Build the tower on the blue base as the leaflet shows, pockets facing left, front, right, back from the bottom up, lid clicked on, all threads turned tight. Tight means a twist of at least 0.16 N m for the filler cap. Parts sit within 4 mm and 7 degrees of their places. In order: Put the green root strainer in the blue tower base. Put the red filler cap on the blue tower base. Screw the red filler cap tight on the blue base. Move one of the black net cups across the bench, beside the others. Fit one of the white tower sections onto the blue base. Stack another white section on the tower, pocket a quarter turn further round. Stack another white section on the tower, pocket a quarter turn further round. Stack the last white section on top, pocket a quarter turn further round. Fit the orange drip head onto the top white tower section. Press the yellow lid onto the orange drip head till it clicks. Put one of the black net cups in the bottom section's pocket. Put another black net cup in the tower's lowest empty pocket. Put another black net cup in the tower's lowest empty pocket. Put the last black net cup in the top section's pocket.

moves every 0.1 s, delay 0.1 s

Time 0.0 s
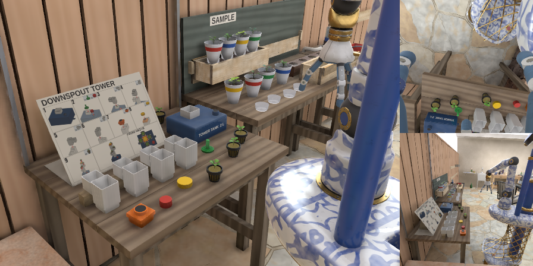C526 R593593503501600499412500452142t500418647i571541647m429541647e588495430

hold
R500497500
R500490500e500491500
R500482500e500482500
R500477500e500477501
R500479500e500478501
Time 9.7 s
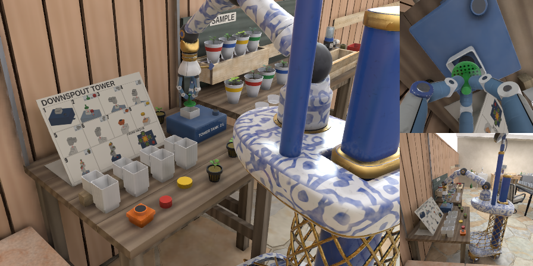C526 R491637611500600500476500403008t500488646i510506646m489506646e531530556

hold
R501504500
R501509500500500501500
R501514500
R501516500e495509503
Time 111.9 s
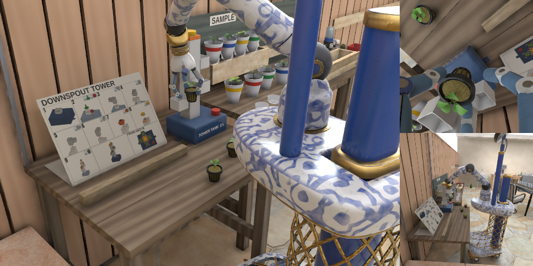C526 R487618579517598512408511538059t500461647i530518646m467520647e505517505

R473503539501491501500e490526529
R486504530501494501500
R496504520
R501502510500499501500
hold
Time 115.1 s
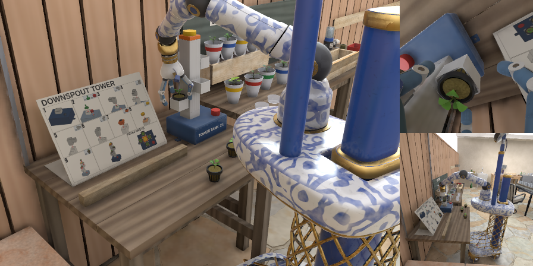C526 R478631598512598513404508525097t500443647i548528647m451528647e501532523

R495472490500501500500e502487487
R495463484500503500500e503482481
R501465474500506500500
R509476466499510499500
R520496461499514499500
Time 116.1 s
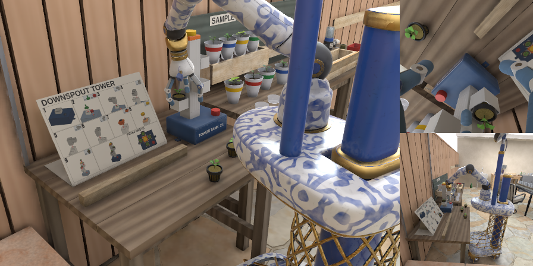C526 R491624571515598508417508556100t500442647i550529647m450529647e505517502

R551531485500518498500
R552531489500517498500
R549532492500516498500
R543535494500514498500e494514522
R534538496501511499500e492520525
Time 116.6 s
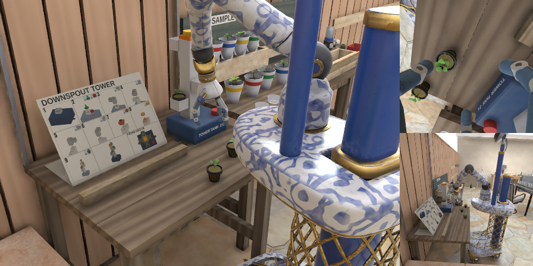C526 R516641562519598502439510579100t500442647i550529647m450529647e504518506

R524538497501507499500e493521527
R513530499500504499500e495518522
R505520499e497513514
R501510500
hold
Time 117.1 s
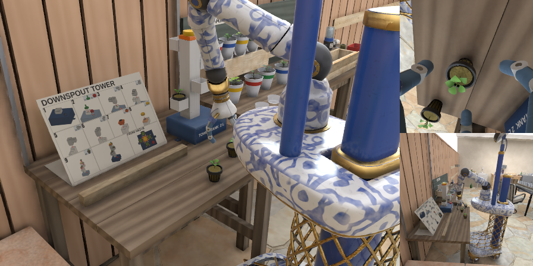C526 R527658560521598500450511586100t500442647i550529647m450529647e502527517

hold
R500499500
hold
hold
R500507500t500506500i495497500m504498500
R500514499t500512500i490495500m509495500
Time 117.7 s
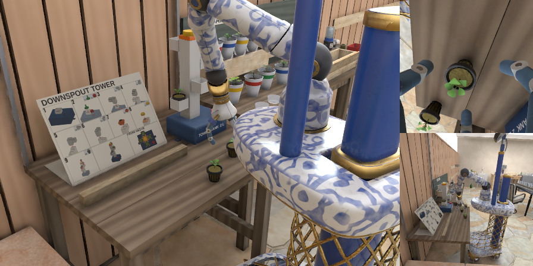C526 R527659560521598500449511586100t500442647i550529647m450529647e502528518

R500518500t500512500i490494500m510494500
R500516500i490494500m510494500
R500511500t500506500i490494500m510494500
R500505500i496498500m504497500
R500502500t500505500i496498500m505497500
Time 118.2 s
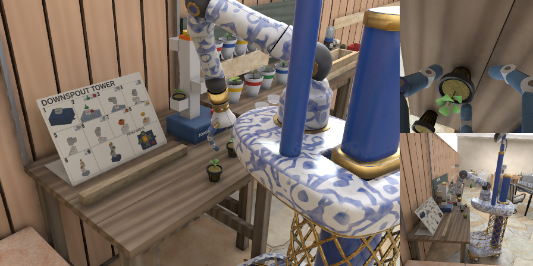C526 R527666560521598500449511586069t500456647i536521647m464521647e500533523

Rt500501500i499499500m502499500
Rt500505499i494496499m507496499
Rt500503500i498499500m502499500
Rt500504499i497498499m504498499
Rt500506499i494497499m507495498
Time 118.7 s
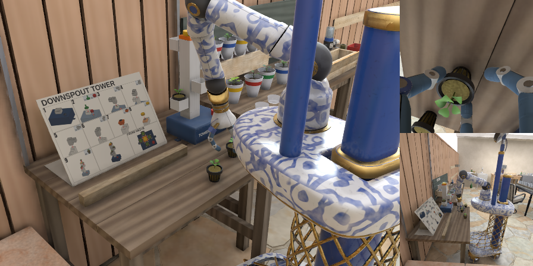C526 R527667560521598500449511586060t500460647i532518646m467519647e501533523

Rt500507498i493496498m509494497
R500499500t500505499i496498499m505495498
R500493500i499500500
R500484500t500504500i502501501m501494500
R500468501499496501500t500503500i503502501m501495500
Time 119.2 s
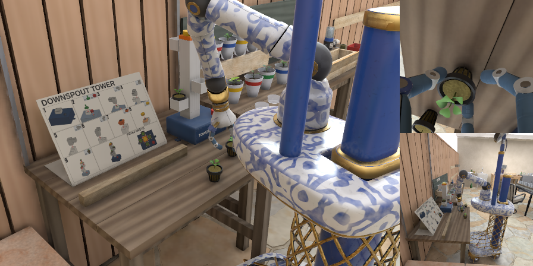C526 R527665560521598500449511586054t500462646i526515645m470520646e501532522

R498455504499489502500m500495500e513466480
R497445509498479503500t500502499i503501500m502496499e521459479
R495441513496470503500i502501500m502497499
R494441515496463504500
R493444517497459504500
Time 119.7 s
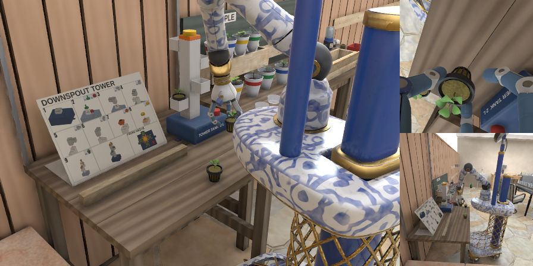C526 R525639564515599503423510563058t500461647i530517646m468519647e510514514

R493449518498457504500
R493454518498457504500t500504500i498499500m504496499
R493459518500457503500m505495499e534478499
R493464518501457503500e530483499
R492469518502457503500m504496499
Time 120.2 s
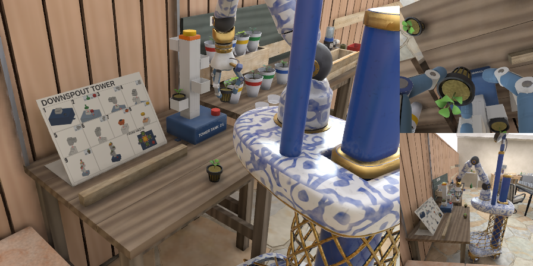C526 R522615573504600508400504492057t500461647i529517646m468519647e531496511

R493473518503458502500t500503499i501501500m502496499
R493477517504458502500m501497499
R491482518505458502500i502501500
R490486520505459502500t500502500m501497500
R487489522506462501500
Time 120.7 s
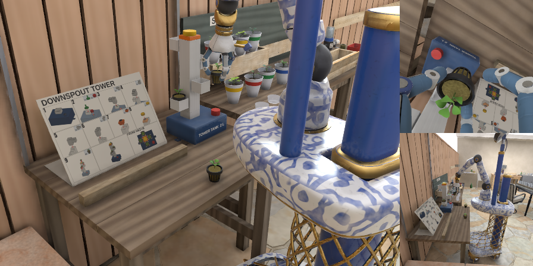C526 R518603583493599512433504425058t500461647i530517646m467519646e543491513

R481493526506467501500
R476498528506473501500e489510518
R479502524504484501500m502498499e487510515
R485503515502493501500
R493502507
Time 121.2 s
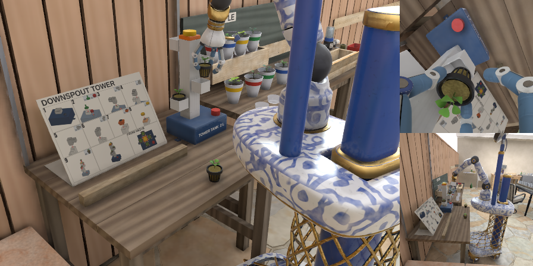C526 R508601595486598514474510404059t500461647i530517646m467519647e542495521

Ri501501501m502498500
hold
hold
R499503501
R497507502500500499500
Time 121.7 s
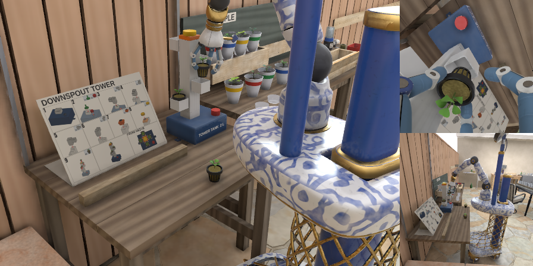C526 R507602596485598515475511404060t500461647i532518647m467519647e540496523

R496514502499500499500
R497520502499500499500
R499523502
R499523501
R499518500
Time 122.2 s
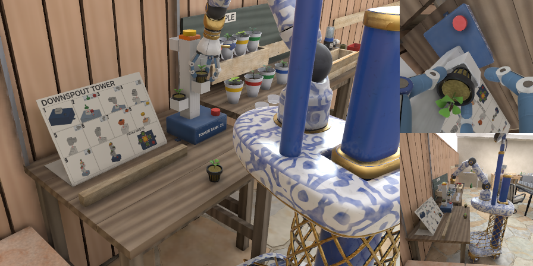C526 R506611598486598514475510404060t500461647i532518647m467520647e537499527

R500512500
R500505500
hold
R500500500
hold
Rt500501500m502499500
Rm501500500
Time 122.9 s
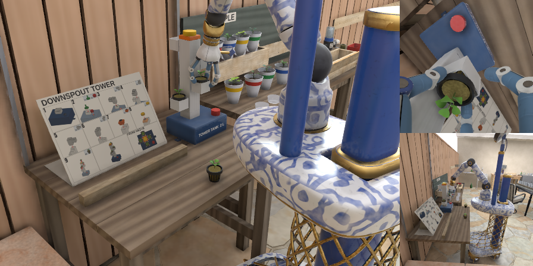C526 R505615598486598514475510404060t500461647i532518647m467520647e535501530

Rt500499500m499500500
Rt500499500i501501500m498500500
Rt500498500i502501500m498501500
Rt500497500i503502500m497501500
Rt500494500i507504500m495503500
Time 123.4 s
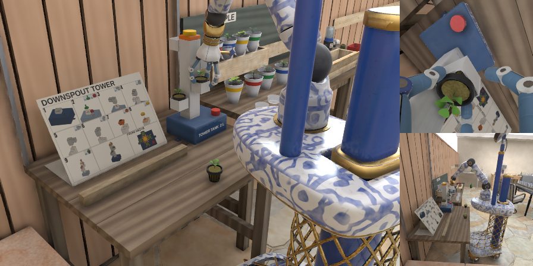C526 R505615598486598514475510404062t500460647i532519647m466520647e536501530

R501499500t500490500i511506500m491505500
R501497500t500486500i514508500m487507500
R500495500t500488500i512507500m488506500
R500493500
R504491497t500497499
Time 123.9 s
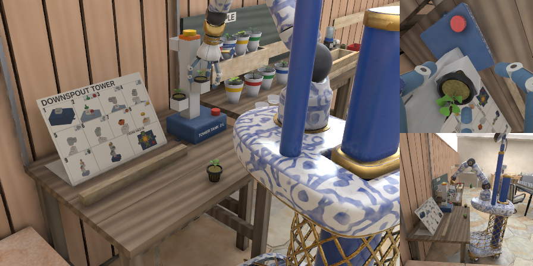C526 R506614598486598514475510404092t500445647i546527647m453527647e536501529

R510488492
R522486483499501499500
R533488475497502499500e520483481
R543501471494503500500e520486487
R548517471492505499500
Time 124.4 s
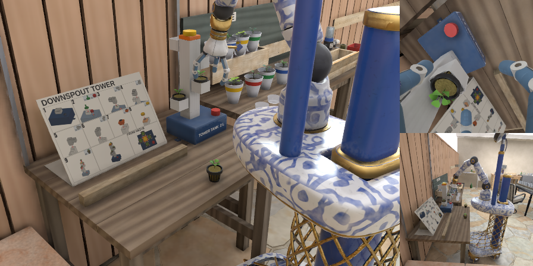C526 R514609591487598513473509404099t500442646i550529647m450529647e542495523

R550530476491506499500e517500513
R550536481491506498500e521505526
R551539489490506498500e525511537
R551539496490506498500e529516543
R551538504491506499500e534521546
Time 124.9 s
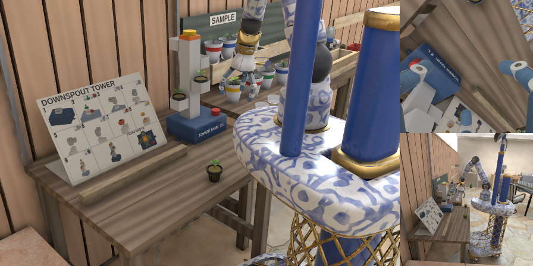C526 R539623578488599499464495407099t500442646i550529647m450529647e553495531

R551537510492506498500e538526545
R548539513492505498500e539531543
R543541514493505498500e538535539
R534542512495504499500e535536534
R524541508497503499500e529535528
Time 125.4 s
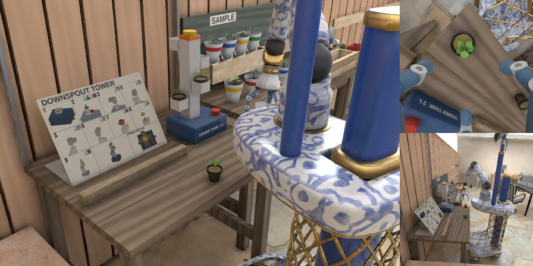C526 R564644582490598484455481413099t500442646i550529647m450529647e573510553

R513533504e518527520
R505522502
R501511500
hold
hold
